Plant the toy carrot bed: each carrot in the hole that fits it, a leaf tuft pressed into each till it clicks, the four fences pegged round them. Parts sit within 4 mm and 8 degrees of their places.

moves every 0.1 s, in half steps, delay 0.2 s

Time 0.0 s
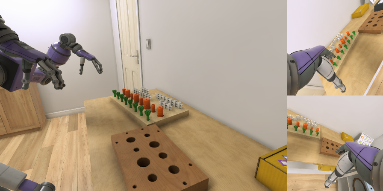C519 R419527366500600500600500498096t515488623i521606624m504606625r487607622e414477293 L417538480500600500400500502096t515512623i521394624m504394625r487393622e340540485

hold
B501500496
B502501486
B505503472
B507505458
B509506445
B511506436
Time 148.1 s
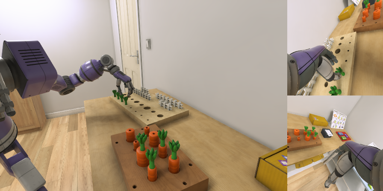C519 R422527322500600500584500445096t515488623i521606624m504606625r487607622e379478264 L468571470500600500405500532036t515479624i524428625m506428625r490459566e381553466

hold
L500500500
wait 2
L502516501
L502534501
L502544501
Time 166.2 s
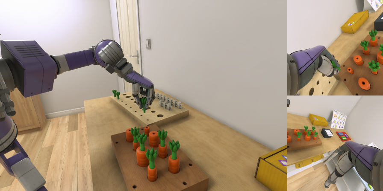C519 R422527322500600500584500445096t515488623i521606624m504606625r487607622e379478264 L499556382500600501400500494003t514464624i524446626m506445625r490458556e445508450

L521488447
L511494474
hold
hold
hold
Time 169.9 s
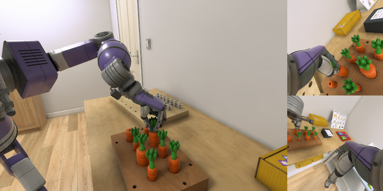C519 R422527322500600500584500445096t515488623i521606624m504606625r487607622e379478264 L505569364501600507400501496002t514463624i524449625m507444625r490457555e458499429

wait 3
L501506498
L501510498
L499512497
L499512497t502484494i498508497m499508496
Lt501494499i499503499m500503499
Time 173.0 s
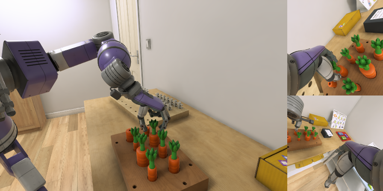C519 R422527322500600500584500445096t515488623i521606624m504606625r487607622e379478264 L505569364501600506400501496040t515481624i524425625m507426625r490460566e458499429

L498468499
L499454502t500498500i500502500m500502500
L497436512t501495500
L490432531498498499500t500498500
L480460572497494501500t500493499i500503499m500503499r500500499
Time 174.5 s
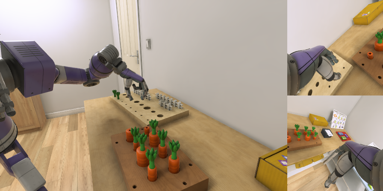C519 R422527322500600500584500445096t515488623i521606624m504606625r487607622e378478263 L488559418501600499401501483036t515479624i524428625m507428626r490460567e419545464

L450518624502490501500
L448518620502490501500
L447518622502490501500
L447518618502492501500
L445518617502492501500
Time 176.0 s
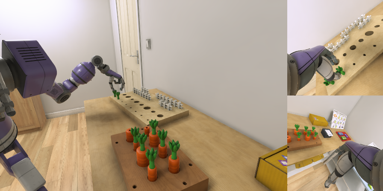C519 R422527322500600500584500445096t515488623i521606624m504606625r487607622e379478264 L452571497500600500407500464036t515479624i524428625m507428626r490460567e375562460

hold
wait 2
L503516499
L503534499
L502546501
L499546502t500497500i500502500m500503500
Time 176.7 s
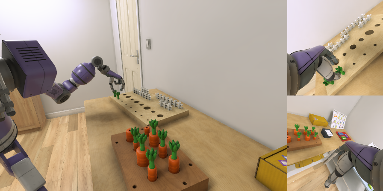C519 R422527322500600500584500445096t515488623i521606624m504606625r487607622e379478264 L452573497500600500407500464036t515479624i524428625m507428626r490460567e375563459

L500542500t500495500i500505500m500506500
L500536500
L500520500t500496500i500505500m500506500
Lt500496500i500505500m500506500
Li500505500m500506500
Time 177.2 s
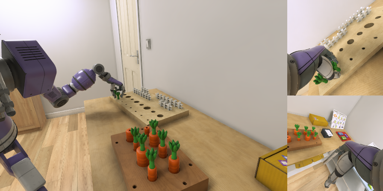C519 R422527322500600500584500445096t515488623i521606624m504606625r487607622e379478264 L452584497500600500407500464026t515474624i524433625m507433626r490460567e373568455

Lt500496500i500505500m500506500
Lt500496500i500505500m500506500
Lt500496500i500505500m500506500
Lt500496500i500505500m500506499
Lt500496500i500505500m500506499
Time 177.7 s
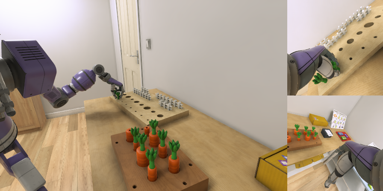C519 R422527322500600500584500445096t515488623i521606624m504606625r487607622e379478264 L452584497500600500407500464014t515469624i524439625m507441626r490460567e373568455

Lt499500500i500505500m500501499
Li500506500
L500496500t500495499i500502499m499503499r500500499
L501478498t501489497i499502498m499506498r500500497
L507458492t502486496i499503498m499506498
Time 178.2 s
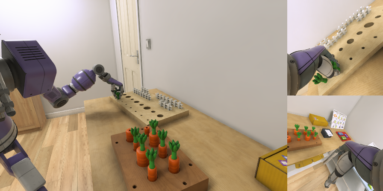C519 R422527322500600500584500445096t515488623i521606624m504606625r487607622e379478264 L452584497500600500407500464008t515469625i524446626m507445625r490460567e373568455

L528454470500496500500m500506497r500500497
L551460442502494501500t501490497i498505498m500506497r500500497
L573468418500492500500i498506498r500500497
L582476407500492500500t500489497m499507497r500500497
L585478399500490500500t500488496i499507497r500500497
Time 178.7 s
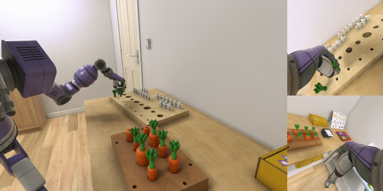C519 R422527322500600500584500445096t515488623i521606624m504606625r487607622e379478264 L460575488500600501408500461004t516465624i524445625m506446625r490460562e377565458

L581480397500490500500t501486496i498508497m499507497
L575478391498490499500r500499497
L566478388498490499500
L555478386500490500500
L548476379500490500500r500499499
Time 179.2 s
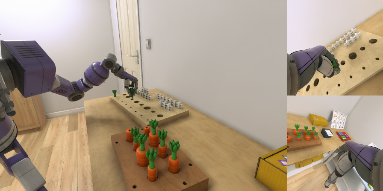C519 R422527322500600500584500445096t515488623i521606624m504606625r487607622e379478264 L480569464500600501411500454003t516465624i524446625m506447625r490459558e395562462

L537476373498490499500
L529476372498490499500e592418502
L518476370498490499500e594392499
L506478368497490501500
L496476369497490501500
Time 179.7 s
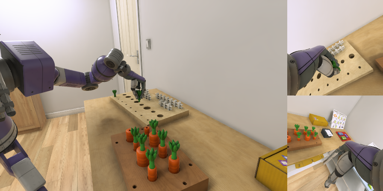C519 R422527322500600500584500445096t515488623i521606624m504606625r487607622e379478264 L492563428500600501417501445003t516465624i524445625m505447626r490458556e419548463

L487476371497488501500
L478478374497488501500t500487496r500499499
L471478375497490501500
L471482382497492501500
L475486396496494502500
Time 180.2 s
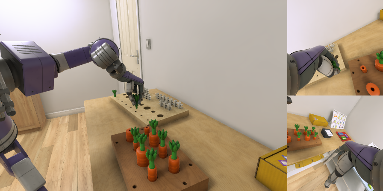C519 R422527322500600500584500445096t515488623i521606624m504606625r487607622e379478264 L489557394501600502423502437003t515465624i523445625m505447626r490457556e443506451

L483490424496496502500
L487492448e516478451
L494494471497498501500e510494476
L497498489t499491497i499506498m501505498
hold
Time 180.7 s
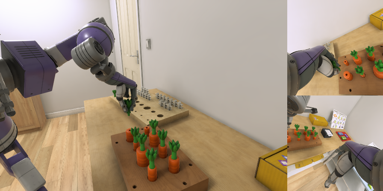C519 R422527322500600500584500445096t515488623i521606624m504606625r487607622e379478264 L484554373500600501426501433003t515465624i523446625m505447626r490457555e453486428

hold
hold
hold
hold
L502516501
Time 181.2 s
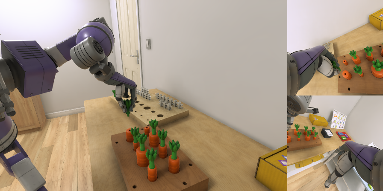C519 R422527322500600500584500445096t515488623i521606624m504606625r487607622e379478264 L484554372500600500426500433004t515465624i524446625m507447626r490457555e453486427

L502534501503500499500
L502550501
L502556501503500499500
L499550502
L499538502
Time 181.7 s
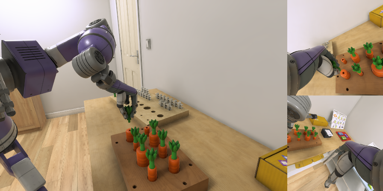C519 R422527322500600500584500445096t515488623i521606624m504606625r487607622e379478264 L484562373500600502426501433004t515465624i524446625m507447626r490457555e455487425

L500530500
L500522500
L500512500
hold
hold
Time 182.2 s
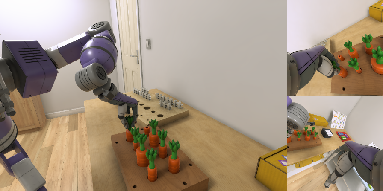C519 R422527322500600500584500445096t515488623i521606624m504606625r487607622e379478264 L484570373500600502426502433004t515465624i524446625m507447626r490457555e458490422

L500508500t501488496i498506497
L500518500t501486495i498508497m499508496
L500522500t501485495
L500528500500500500500t501483495i498509497m499508496
L499534502t502481493m499509495
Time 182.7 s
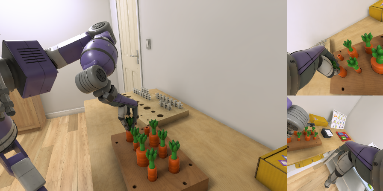C519 R422527322500600500584500445096t515488623i521606624m504606625r487607622e379478264 L484572373501600502426502433003t515465624i524446625m507447625r490457555e458491422

L499538502t502479492i497509496m499510495
Lt502478492
L499534502
L499522502
L499506502
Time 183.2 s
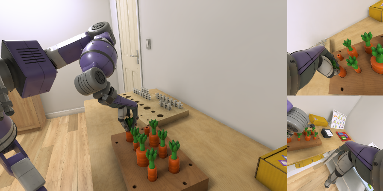C519 R421527322500600500584500445096t515488623i521606624m504606625r487607622e379478264 L484573373502600502426503433003t515466624i523447625m507448623r490457555e459491421

L500494500
L500484500
L500482500t501483494i498509497m499509496
Lt501486495i499508497m499508496
hold
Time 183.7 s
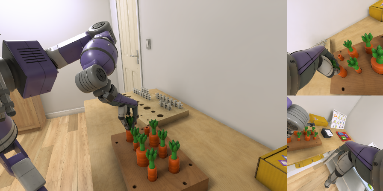C519 R422527322500600500584500445096t515488623i521606624m504606625r487607622e379478264 L484570373501600503426502433003t516465624i523445625m507447625r490457555e458491421

hold
hold
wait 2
L497508501
L497516501t500489497i498506498m499506497
L498514499t500496499i499502499m500502499
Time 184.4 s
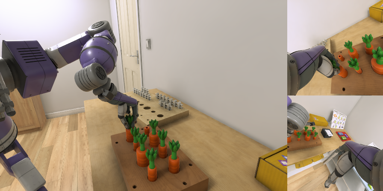C519 R422527322500600500584500445096t515488623i521606624m504606625r487607622e379478264 L484570373501600502426502433003t516465624i524446625m507447625r490457555e457490422

Lt500501500i500499500m500499500
Lt500501500i500499500m500498500
Lt500502500i500498500m500498500
Lt500502500i500498500m500497500
Lt500505499i500493499m500492500r500501502
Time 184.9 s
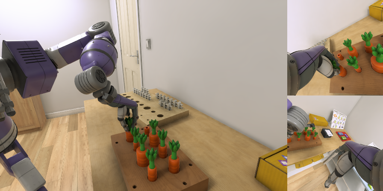C519 R422527322500600500584500445096t515488623i521606624m504606625r487607622e379478264 L483572373501600502426502433007t516467624i524444626m507446625r490457555e458491421

Lt500510500i500487500m500484500r500501505
Lt499514500i500484500m500482500r500501505
Lt499510500r500501505
Lt500504500i499494500r500501505
Lr500501505
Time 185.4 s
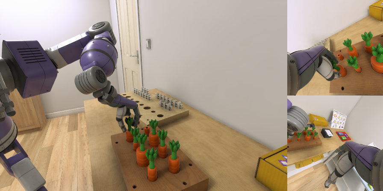C519 R422527322500600500584500445096t515488623i521606624m504606625r487607622e379478264 L483572373501600502426502433035t515479624i524429625m507429625r490458560e458491421

Lr500501504
hold
hold
L500498500
L501494498
L499490497
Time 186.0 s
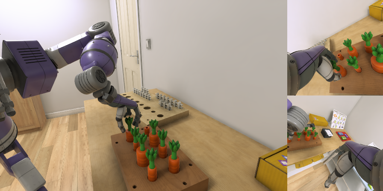C519 R422527322500600500584500445096t515488623i521606624m504606625r487607622e379478264 L483572373501600502426502433040t515480624i523426625m507425625r490460566e458491421

L499490497
L499488497
L501486498
L500484500
L500480500
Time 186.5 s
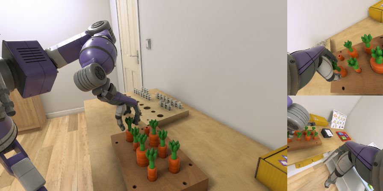C519 R422527322500600500584500445096t515488623i521606624m504606625r487607622e379478264 L483569372501600502426502433040t515480624i523426625m507425625r490460566e458490421

L500468500
L501454503t500498500i500502500m500502500e488490516
L502438513t500497500m500501500e482490529
L506430529t500490498i500505499m499504499r500500498e475494545
L517458569t500499500i500501500m499500500r500500499
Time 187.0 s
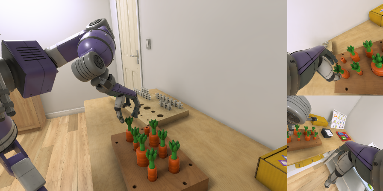C519 R422527322500600500584500445096t515488623i521606624m504606625r487607622e379478264 L484561373501600502426502433038t515480624i523427625m507426625r490460566e455487424

L526496607499500502500t500502500m500501500r500500501
L530514624m500500501r500500501
L529516625
L525516625500502500500
L520518625e437692558
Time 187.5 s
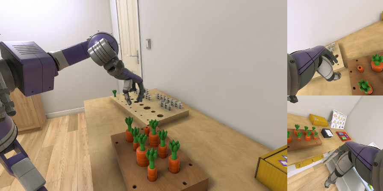C519 R422527322500600500584500445096t515488623i521606624m504606625r487607622e378478263 L489555396500600501426501433035t515478624i523428625m506428625r490460566e446499447

L513522625500500500500e429668532
L503522630e418614527
L491518630e412568529
L483516632e414552522
L474516632e415554514
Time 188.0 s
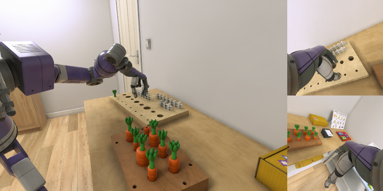C519 R422527322500600500584500445096t515488623i521606624m504606625r487607622e378478263 L492559429499600499425499434036t515479624i523428625m506428625r490460566e427541461

L466516625e421548506
L455516625e419544502
L448516616e423534500
L439516612
L431516606
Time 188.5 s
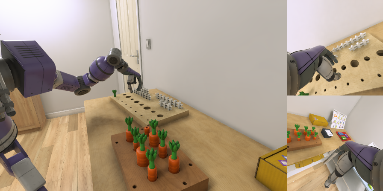C519 R422527322500600500584500445096t515488623i521606624m504606625r487607622e379478263 L485563460500600499425499433036t515479624i523428625m506428625r490460566e405554464

L423516600500502500500
L415516598
L410516595
L413514590
L422512579
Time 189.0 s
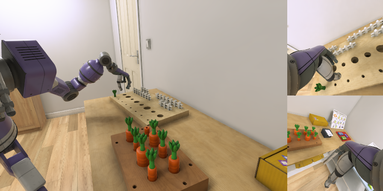C519 R422527322500600500584500445096t515488623i521606624m504606625r487607622e379478264 L463568491500600499425500434036t515479624i523428625m506428625r490460566e386561462

L433510567
L449508549
L466506533
L482504517
hold
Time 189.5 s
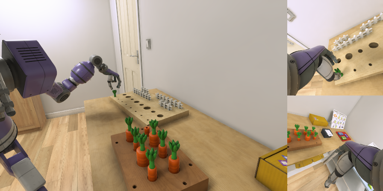C519 R422527322500600500584500445096t515488623i521606624m504606625r487607622e379478264 L445571509500600499425500434036t515479624i523428625m506428625r490460566e374562460

hold
hold
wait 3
L502516501
L502534501
L499546502
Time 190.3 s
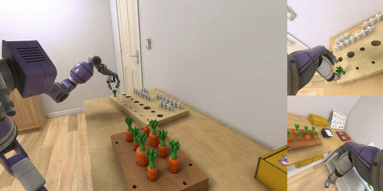C519 R422527322500600500584500445096t515488623i521606624m504606625r487607622e379478264 L444571510500600500425500434036t515479624i523428625m506428625r490460566e373561460

L500548500t500498500i500502500m500503500
L500544500t500496500i500505500m500505500
L500534500
L500520500t500497500i500505500m500505500
Lt500497500i500505500m500505500
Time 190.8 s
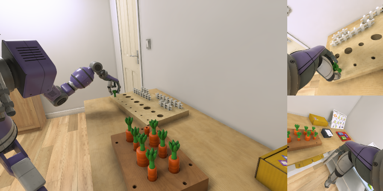C519 R422527322500600500584500445096t515488623i521606624m504606625r487607622e379478264 L444582510500600500425500434032t515477624i523430625m506430625r490460566e371566456

L500500500503500499500i500505500m500505500
Lt499497500i500505500m500505500
L500500500500500500500t499497500i500505500m500505500
Lt500497500i500505500m500505500
Lt500496500i500505500m500505500
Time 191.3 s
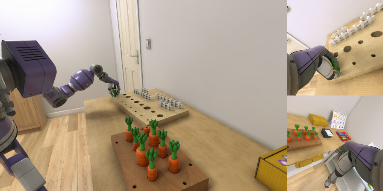C519 R422527322500600500584500445096t515488623i521606624m504606625r487607622e379478264 L444584510500600501425501434020t515473624i523438625m506438625r490460566e371567455

Lt500496500i500505500m500505500
Lt500496500i500505500m500505500
Lt500496501i500506500m500505500
Lt500499500i500501499m500501499
Lt501494498i499503498m500503498r500500499
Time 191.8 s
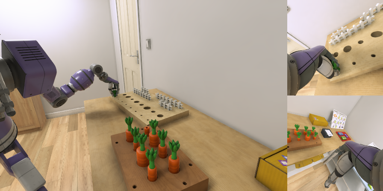C519 R422527322500600500584500445096t515488623i521606624m504606625r487607622e379478264 L444584510500600500425500434008t515468624i524445626m506445626r490460566e371567455

L500496500t501488496i498505497m500505497r500500497
L501478498t501486495i498506497m500507496
L504460493t501488496r500500497
L522456471t501487496i499507498m499508497r500500497
L545462445m499507497
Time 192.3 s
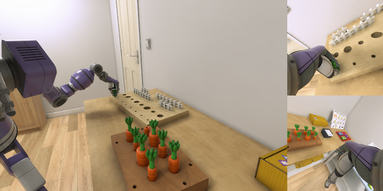C519 R422527322500600500584500445096t515488623i521606624m504606625r487607622e379478264 L444582510500600500425500434004t515466624i523446625m506446625r490460564e371566456

L565470420r500500497
L573478406
L577480400r500499497
L577480400
L574480398
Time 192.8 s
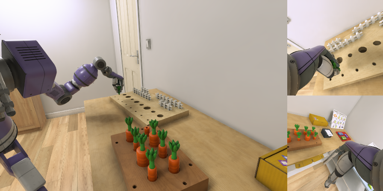C519 R422527322500600500584500445096t515488623i521606624m504606625r487607622e379478264 L457573494500600501425500434004t515466624i524447625m506447625r490460560e378565459

L569480394r500499498
L564480391
L561478388e572456520
L554480388e578452515
L552480384e588456505
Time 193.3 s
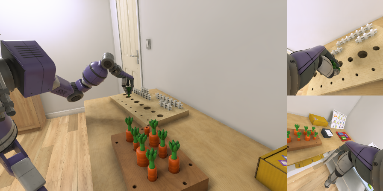C519 R422527322500600500584500445096t515488623i521606624m504606625r487607622e379478264 L474568469500600501425500434004t515466624i524447625m506447625r490458557e396562462

L549478380498498499500e596452495
L543480379e596436493
L538480380e593418489
L533478377
L529478375
